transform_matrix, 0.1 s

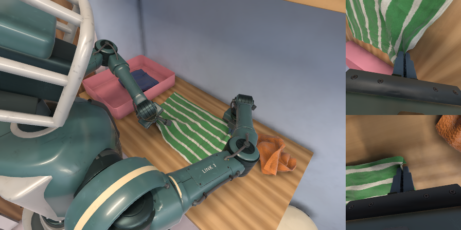R 634 -174 780, 9 3 -100, 0 -100 -3, 3. L 400 122 818, 41 34 -84, -90 0 -44, 3. Base. Camera 29 -351 1475, 50 47 -72, 70 -72 2
right matrix: 0.996 -0.001 0.090 0.634 -0.003 -1.000 0.028 -0.174 0.090 -0.029 -0.996 0.780; gripper: 0.003
left matrix: 0.153 -0.899 0.411 0.400 -0.939 -0.003 0.343 0.122 -0.307 -0.438 -0.845 0.818; gripper: 0.003
base: 0.000 0.000 0.000

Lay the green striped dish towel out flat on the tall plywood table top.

right matrix: 0.993 0.000 0.115 0.641 -0.002 -1.000 0.022 -0.189 0.115 -0.022 -0.993 0.780; gripper: 0.000
left matrix: 0.124 -0.927 0.355 0.405 -0.946 -0.003 0.324 0.109 -0.299 -0.376 -0.877 0.806; gripper: 0.000
